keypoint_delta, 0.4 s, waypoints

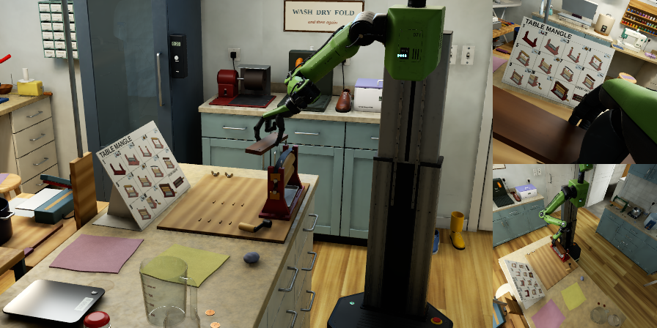R 72 632 2006, -20 95 -22, -92 -11 38, 51, tips 16 12 124, 23 78 125, 6 78 125, -10 43 56. Base. Camera 889, 0 34 94, 100 1 0

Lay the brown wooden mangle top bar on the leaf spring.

R544499513510501520532509496t502523496i499489499m500489497r500500500 B500500500
